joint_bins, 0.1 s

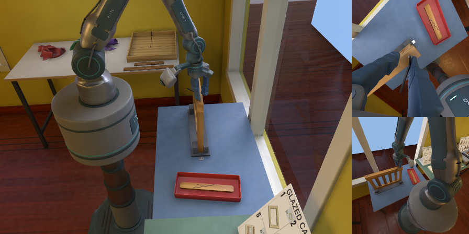R joints -11 31 127 -15 21 -99, 461 58 361, 6 -8 -99, -83 -56 0, 26. Torso joints 405. Camera 382 -1001 1119, -2 77 -64, 100 -2 -6

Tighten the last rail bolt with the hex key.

128 128 127 128 129 128 1 128
